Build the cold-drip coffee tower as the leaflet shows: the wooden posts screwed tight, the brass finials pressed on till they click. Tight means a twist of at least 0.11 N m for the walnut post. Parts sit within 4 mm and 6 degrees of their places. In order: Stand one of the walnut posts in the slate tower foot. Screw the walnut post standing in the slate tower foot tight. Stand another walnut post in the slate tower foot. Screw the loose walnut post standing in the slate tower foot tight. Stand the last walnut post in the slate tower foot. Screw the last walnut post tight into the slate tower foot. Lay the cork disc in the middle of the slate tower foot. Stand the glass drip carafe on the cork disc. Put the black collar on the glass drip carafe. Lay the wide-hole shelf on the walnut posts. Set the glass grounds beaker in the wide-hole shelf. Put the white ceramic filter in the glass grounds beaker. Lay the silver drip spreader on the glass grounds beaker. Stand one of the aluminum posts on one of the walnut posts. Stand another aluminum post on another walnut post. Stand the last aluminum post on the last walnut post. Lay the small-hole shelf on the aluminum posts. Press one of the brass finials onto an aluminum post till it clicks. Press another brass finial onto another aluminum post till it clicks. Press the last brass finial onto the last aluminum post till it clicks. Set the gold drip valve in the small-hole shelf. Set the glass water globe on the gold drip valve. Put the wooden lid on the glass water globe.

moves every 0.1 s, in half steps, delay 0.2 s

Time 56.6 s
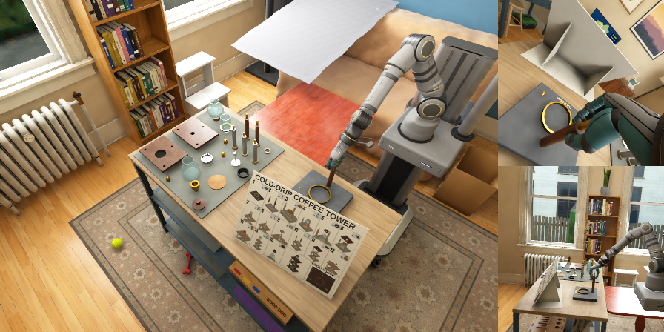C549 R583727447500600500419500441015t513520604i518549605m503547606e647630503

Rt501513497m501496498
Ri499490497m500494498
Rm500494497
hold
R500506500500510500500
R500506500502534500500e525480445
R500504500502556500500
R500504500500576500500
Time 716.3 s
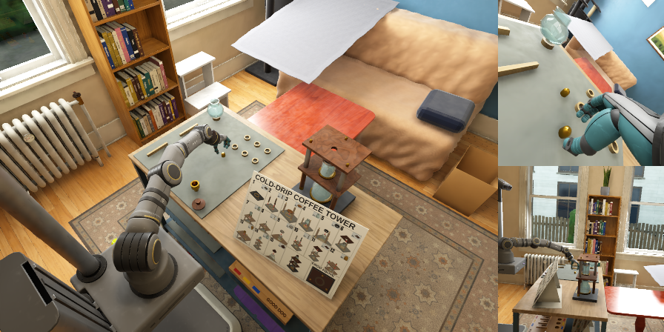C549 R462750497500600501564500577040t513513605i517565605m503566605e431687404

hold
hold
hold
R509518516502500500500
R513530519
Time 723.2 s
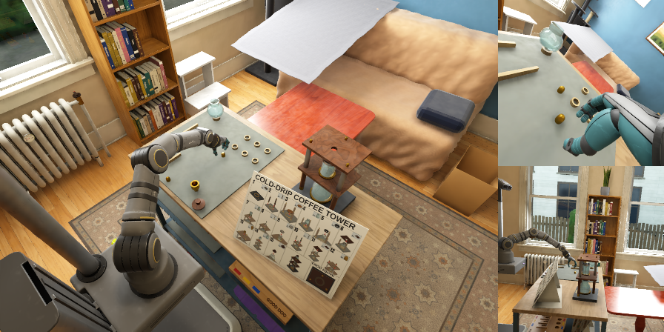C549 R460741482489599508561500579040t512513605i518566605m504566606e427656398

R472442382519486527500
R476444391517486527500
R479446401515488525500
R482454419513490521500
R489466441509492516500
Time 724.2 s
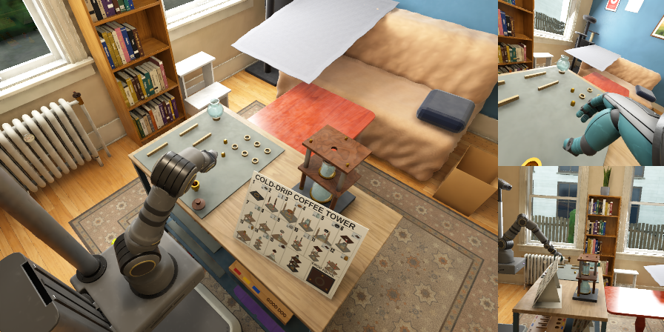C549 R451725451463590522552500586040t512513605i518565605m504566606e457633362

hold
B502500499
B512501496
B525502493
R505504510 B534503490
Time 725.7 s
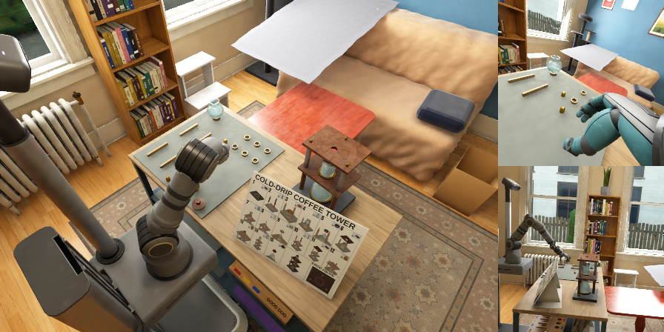C549 R463725461463590523554501584040t512513605i518565605m504566606e466632369

R447494551
R428492568
R414488584
R405486593
R401484599
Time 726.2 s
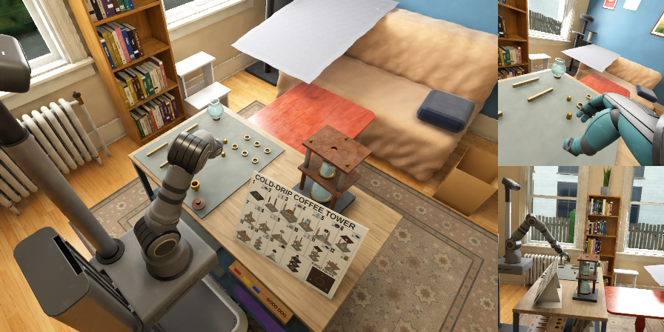C549 R453724470462590523554501584040t512513605i518565605m504566606e457631378

R397484599
R395482599
R395484599
R397482601
R401484603502500500500
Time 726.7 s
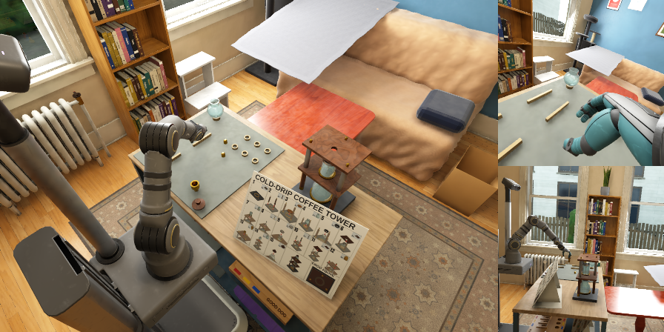C549 R433720490462590523554501584040t512513605i518566605m504566606e433635392

R410486610504498502500
R430492615506498506500
R476504611509494512500
R531514602511494519500
R588524575513492523500
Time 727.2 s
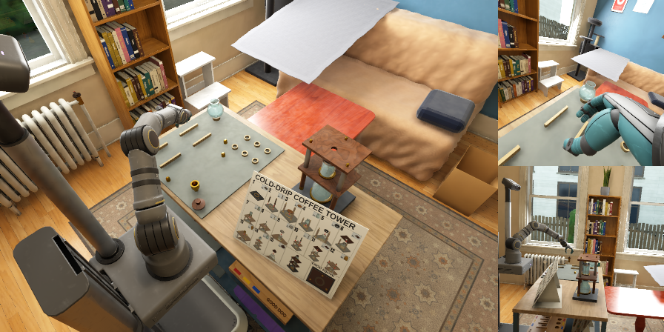C549 R416717512460588524553501585040t512513605i518565605m504566606e419651403

R626526550515492525500
R645528525515492525500
R652528510515494523500
R652534496515494523500
R649540484513494521500
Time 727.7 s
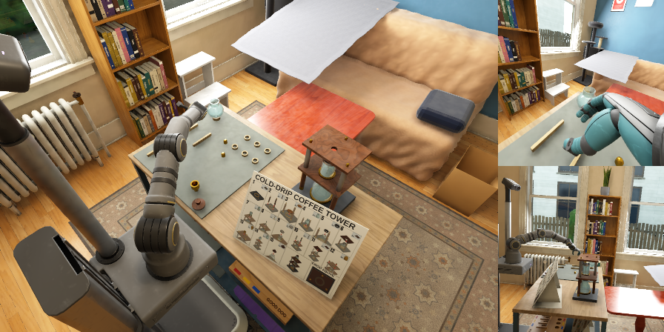C549 R436722523446579528547502588040t512513605i518565605m504566606e440664411

R640550469513494521500
R628558455511494521500
R611570438511494519500
R596578425509496516500
R573586412507496512500e578510456
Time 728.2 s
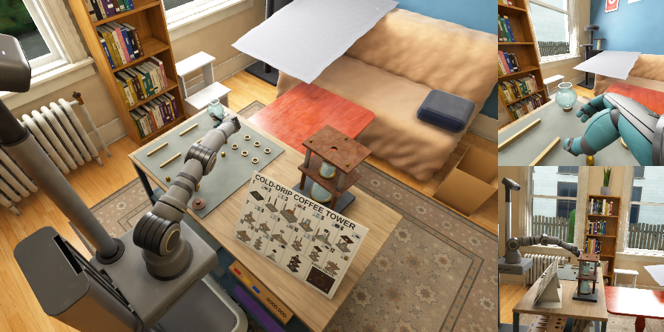C549 R462731517434569531544501590040t512513605i518566605m504566606e461676407

R553588403505496510500
R533584404
R519576411502498504500
R510558430502498502500
R503540448
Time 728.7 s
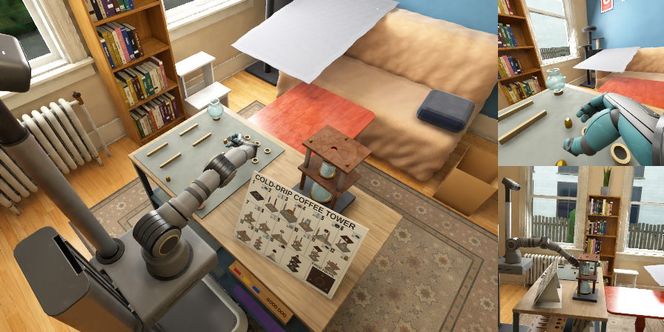C549 R473747499429563532542500591040t512513605i518565605m504566606e476678398

R502524470
hold
hold
hold
hold
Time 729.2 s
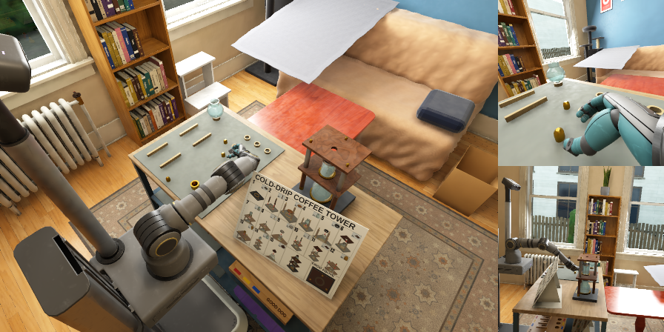C549 R473752493429562532541500591040t512513605i518566605m504566606e480678394

hold
hold
hold
R500500498
hold
hold
R500500498
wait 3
Rt500499500i500501500m500499499
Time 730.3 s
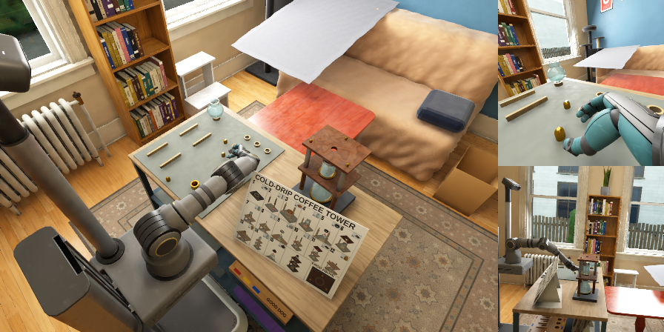C549 R473752492429562532541500591040t512513605i518566605m504566606e480678394

Rt500494501i499507501m500490495
Rt500486501i497516501m500480483
Rt501480499i496518499m501475469
Rt501482498i497516497m501481467
Ri498508497m501491477
hold
Rm500499494
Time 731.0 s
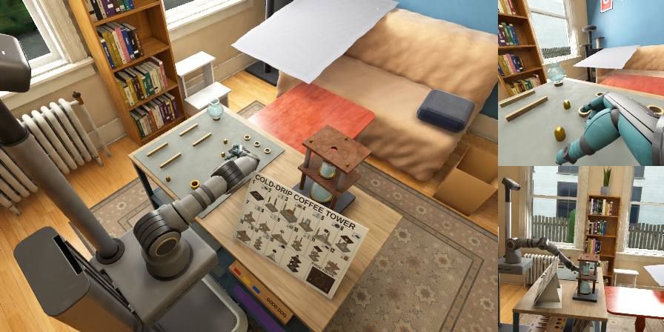C549 R473752492429562532541500591056t513493604i514585605m505538572e480678394

Rm500500496
hold
hold
hold
Rt500510501i500494500
Rt500515501i500489500
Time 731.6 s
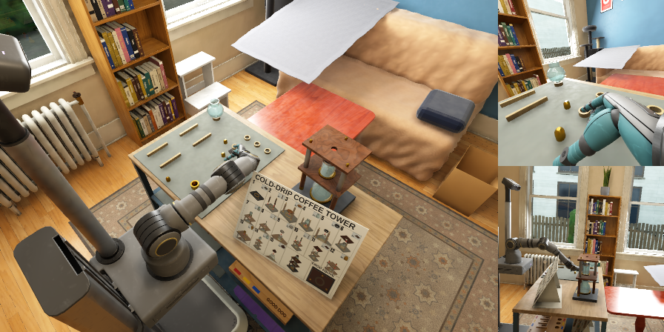C549 R473752492429562532541500591059t513490603i513586605m505537563e480678394

Rt500515501i500489500
Rt500512500i500489500
Rt500504500i500498500
Rt500510500i500489500m500500499
Rt500502500i500499500
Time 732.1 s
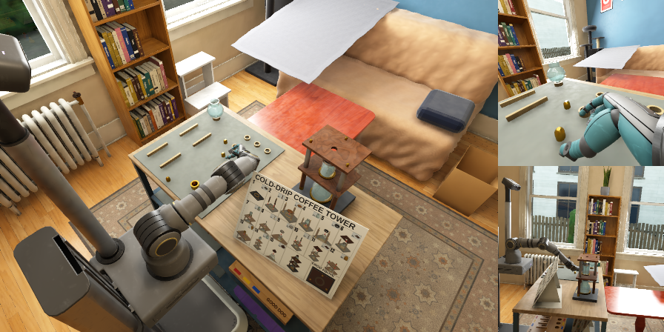C549 R473752492429562532541500591034t513507605i513571606m505537563e480678394

Rt500503500i500495500
Rt500503499i500494499
Rt501517497i502481496m500500498
Rt499500500i500499500m500500501
Rt499497501i499506501
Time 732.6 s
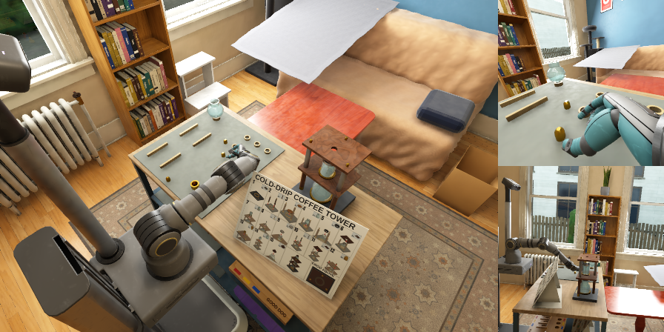C549 R473752492429562532541500591020t513516604i514560604m505537561e480678394

R496506502t499493501
R486514505i499504500
R475522511
R469528514
R465530516
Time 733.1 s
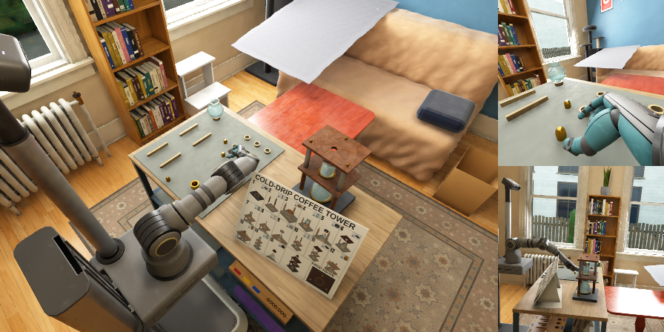C549 R471754493429562532541500591025t512513604i513565605m505537563e480679394

R465532516
R467530514
R473524513
R484518509
hold
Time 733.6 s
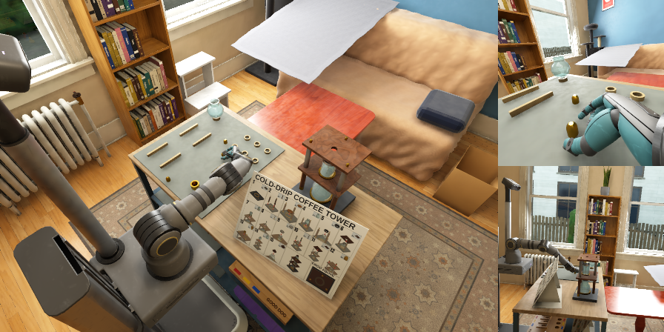C549 R465759496429562532541500591025t512513604i513565605m505537563e478684397

hold
R500502500
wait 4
Rt500506500i500495500
hold
hold
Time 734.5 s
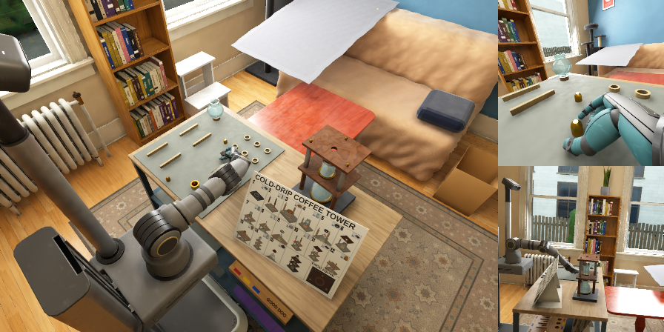C549 R464760497429562532541500591024t512514604i513565605m505537563e477685397

Rt500504500i500496500
Rt500504500i500496500
Rt500504500i500496500
Rt500504500i500496500
Rt500504500i500496500
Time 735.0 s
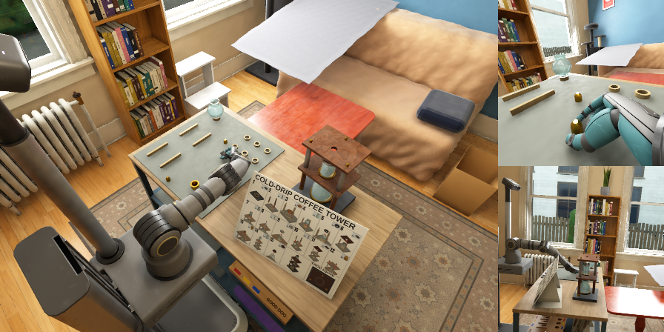C549 R464760497429562532541500591013t513522604i513558605m505537563e477685397

Rt500504500i500496500
Rt500504500i500496500
Rt500504500i500499500
Rt500504499i500496499m500500499
Rt501508497i501492497m500500497
Rt501511496i502488496
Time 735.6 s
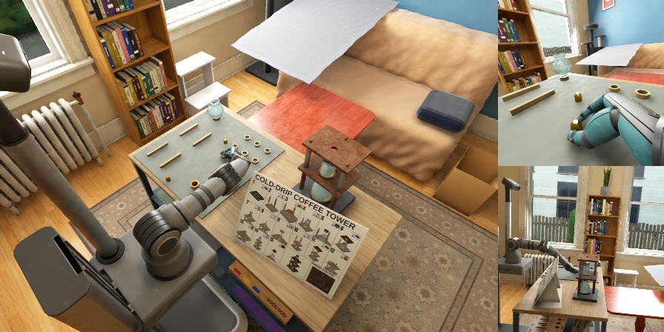C549 R464760497429562532541500591008t513526605i513555606m505537563e477685397

Rm500500497
Rt501511497i502489497m500500497
R500490498
R502470498t501511497i501488497m500500497
R508442496t501512496i501488496
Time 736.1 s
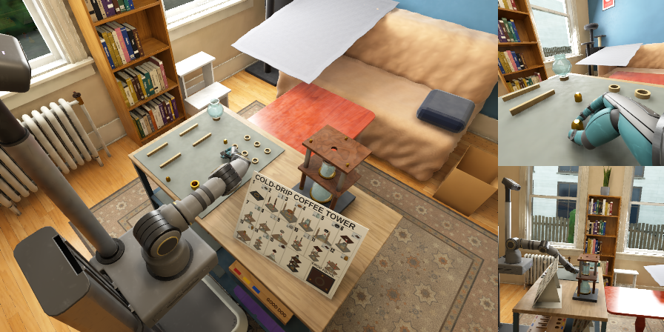C549 R464760497429562532541500591005t513527604i514553605m505537558e477685397

R516414491i501487496m500500498
R529392485t502513496m500500498
R537376478
R543370474t502514495i502486495m500500498
R547366472t502515495i503485494m500500498
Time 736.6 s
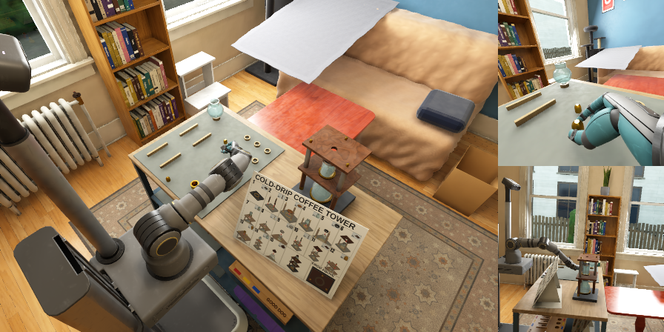C549 R466746496429562532541500591005t513528604i513552605m505537555e479671394

R551366473500502502500m500501498
R556368469500506500500
R562372465500510500500
R568378459500516500500
R578384454500522500500
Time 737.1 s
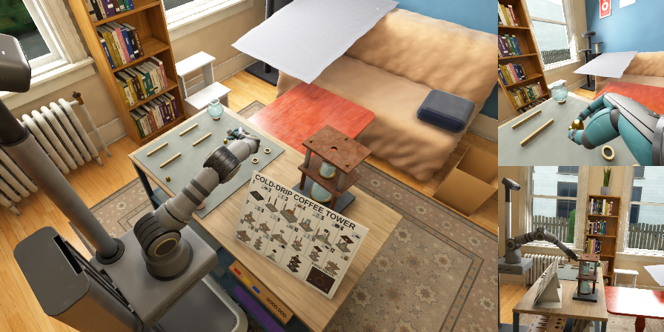C549 R476719491429562534543500590005t513528604i514552605m505538553e476652386

R585392450500528502500
R591400445500532502500
R597408441500538500500
R603416439500542500500
R605422435500548500500
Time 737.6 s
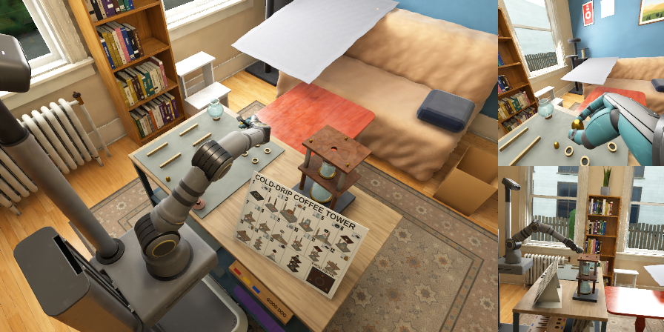C549 R492697482436562545558500582005t513528604i514552605m505538553e471639375

R607426435500550500500
R608428433500550500500
R607426435500550500500
R609428436500550500500
R609426438500550500500
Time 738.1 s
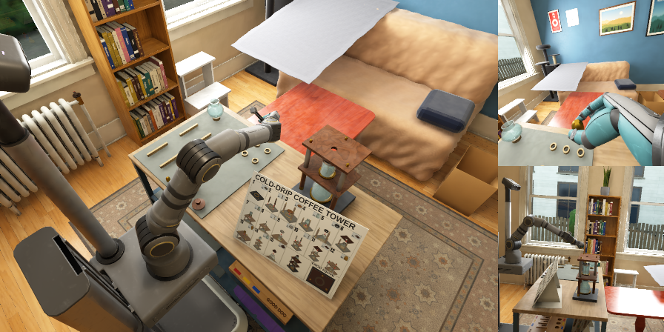C549 R514681470454562563581500559005t513528604i514552605m505538553e465630367

R607428437500550500500
R607428437500552500500
R609434438500552500500
R613444442500552498500
R621462446500552498500
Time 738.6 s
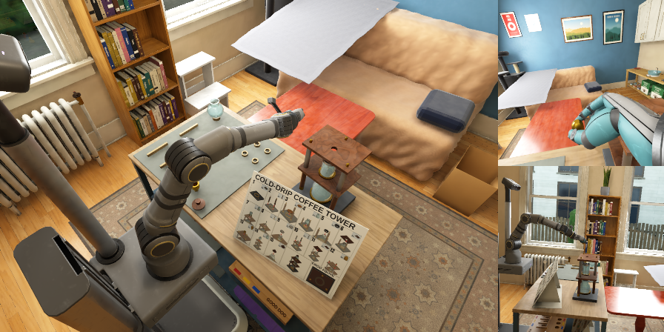C549 R536666458478562575596501528005t513528604i514552605m505538553e460628366

R624488456500550498500
R630516465500548500500
R629542475500546500500
R629560481500544500500t503515495i501486495
R617574488500540498500
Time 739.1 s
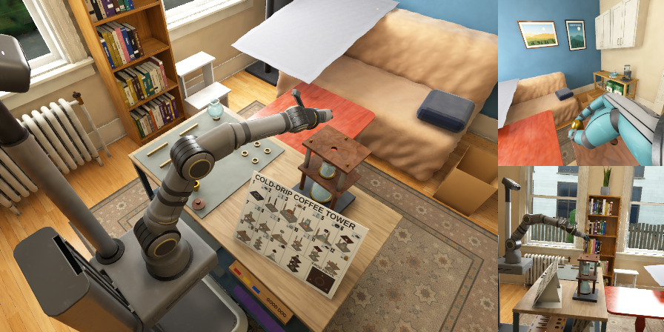C549 R561661448504562578600500494005t513528604i514552605m505538553e466634373

R600582493500534498500
R576582496500524498500
R546572498500514500500
R522554497500508500500
R508532498
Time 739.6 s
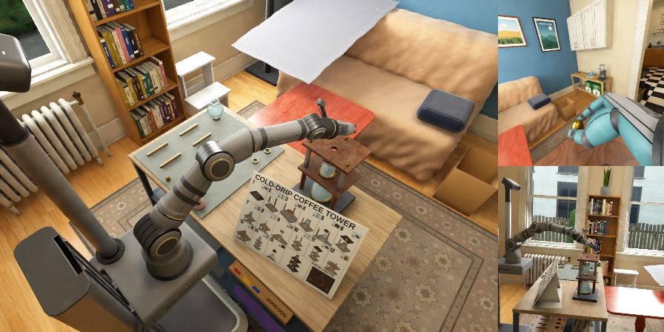C549 R582675446523562575596500471005t514528604i513552605m505538552e476649383

hold
hold
hold
hold
hold
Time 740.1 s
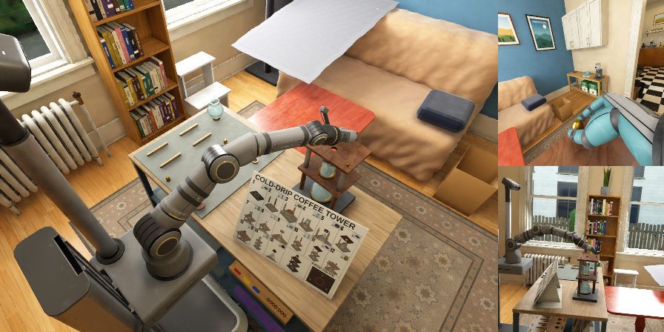C549 R584680446524562574595500469005t514528604i513552605m505538552e477651384

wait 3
R500504500
R502506504
R502508506t500515495
R504510508
R502514506
R502516502
R500516500
